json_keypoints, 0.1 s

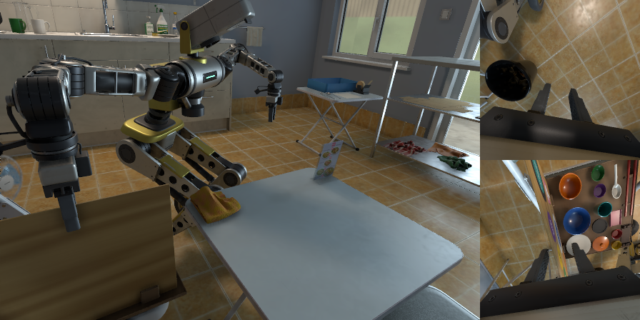R 185 -710 695, 0 1 -100, -78 63 1, 46. L 265 399 597, 0 0 -100, 0 100 0, 36. Base. Camera 605 -1009 1012, -31 86 -41, 93 35 4
{"right": {"points": [185.6, -711.1, 815.4, 210.6, -731.1, 695.2, 159.7, -689.7, 695.7]}, "left": {"points": [264.8, 399.4, 717.4, 265.1, 427.3, 597.4, 264.9, 371.4, 597.4]}, "base": [0.0, 0.0, 0.000]}

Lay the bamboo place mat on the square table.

{"right": {"points": [185.2, -710.6, 816.0, 210.6, -730.9, 695.9, 159.7, -689.5, 696.1]}, "base": [-0.1, 0.0, 0.000]}
